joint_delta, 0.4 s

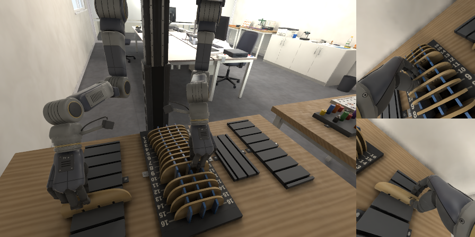R joints 15 25 12 74 13 -62 -28, 577 -357 71, 6 0 -100, 100 -3 6, 14, tips 15 32 124, 24 61 126, 7 61 125, -10 40 66, -21 39 59. L joints -27 29 -2 70 -12 -67 29, 559 -22 80, -5 -6 -100, -100 4 4, 1, tips 15 -38 125, 24 -54 125, 6 -53 126, -10 -42 56, -22 -42 51. Torso joints 688. Base. Camera 877 -217 517, -76 30 -58, 33 94 6

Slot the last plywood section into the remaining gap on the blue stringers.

R500500500500500500500492t500504500i500494500m500496500r500500500l500500500 L499504499494496494500499t500496499i499503499m500503499r499500501l501501501
